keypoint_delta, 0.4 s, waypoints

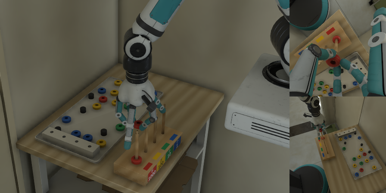R -2 732 1011, 0 100 0, -87 0 50, 22, tips 0 -19 145, 100 -33 140, 7 11 142, -15 19 146, -99 -33 140. Base. Camera 915, 2 53 85, 100 -3 0

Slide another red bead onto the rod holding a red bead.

R498524498487500508512499493t499511495i500500500m498500500r509484491l499500500 B500500500
